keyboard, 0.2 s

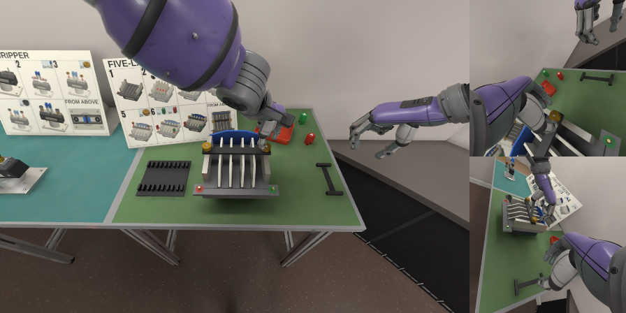R 312 306 284, 0 100 0, -76 0 66, 35, tips 15 21 125, 24 72 125, 6 72 125, -10 40 66. L 86 331 338, 0 100 0, -58 0 -81, 34, tips 15 -22 125, 24 -71 125, 6 -71 125, -10 -40 66. Base. Head 0 50. Camera 503, 0 76 64, 100 0 0

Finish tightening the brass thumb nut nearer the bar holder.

L> f2
